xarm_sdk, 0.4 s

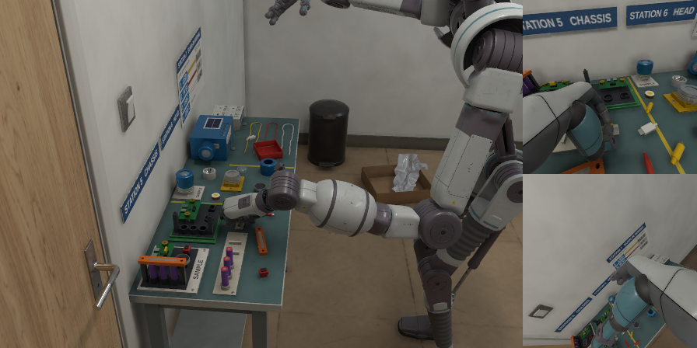R 603 25 1372, 46 73 -51, 70 -65 -30, 119, tips 21 -14 152, 30 130 154, 6 130 155. L 724 290 814, 11 -44 -89, -98 -17 -3, 0, tips 24 -45 133, 27 -67 136, 9 -56 79. Base. Camera 504 1614 1807, 10 -85 -52, -99 -11 -1
right.set_servo_cartesian([603.5, 25.4, 1372.5, -149.6, -53.4, 21.7])
right.set_gripper_position(850)
right.move_thumb(21.3, -13.6, 151.9)
right.move_index(29.9, 129.6, 153.6)
right.move_middle(5.7, 130.2, 154.5)
left.set_servo_cartesian([723.5, 290.0, 813.5, -177.8, -26.6, -81.0])
left.set_gripper_position(0)
left.move_thumb(23.9, -45.2, 133.1)
left.move_index(27.5, -67.1, 135.5)
left.move_middle(8.7, -55.7, 79.2)
base.move(0.0, 0.0, 0.0)

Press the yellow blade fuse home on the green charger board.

left.set_gripper_position(2)
left.move_thumb(24.8, -42.4, 133.1)
left.move_index(27.5, -70.1, 135.4)
left.move_middle(8.7, -55.7, 78.8)
